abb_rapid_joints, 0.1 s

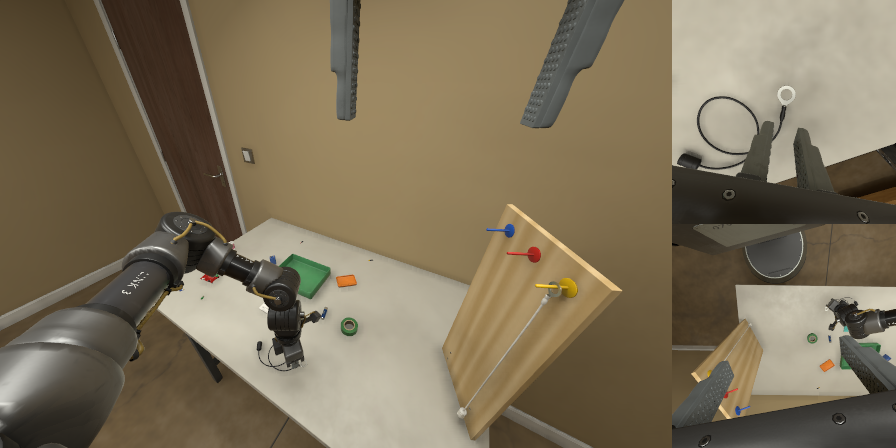R joints 161 0 -124 72 67 107 -60, 316 8 1541, 0 0 -100, 0 100 0, 110. L joints 85 31 -124 108 -56 -14 -67, 440 244 856, 0 0 -100, -77 -64 0, 22. Torso joints 834. Base. Head 16 32. Camera 136 25 1551, 81 24 -53, 28 -96 0
T_ROB_R: MoveAbsJ [161.1,-0.4,-124.1,72.0,66.8,106.7,-59.7], vmax, fine, tool0;
T_ROB_R: g_MoveTo 110.0;
T_ROB_L: MoveAbsJ [85.4,31.1,-124.3,107.6,-55.7,-14.3,-67.1], vmax, fine, tool0;
T_ROB_L: g_MoveTo 22.4;
Set_torso [833.6];
Set_base [0.0,0.0,0.0];
Set_head [16.1,32.0];

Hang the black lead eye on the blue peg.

T_ROB_L: MoveAbsJ [83.9,30.6,-124.3,105.8,-54.9,-14.7,-67.3], vmax, fine, tool0;
T_ROB_L: g_MoveTo 18.4;
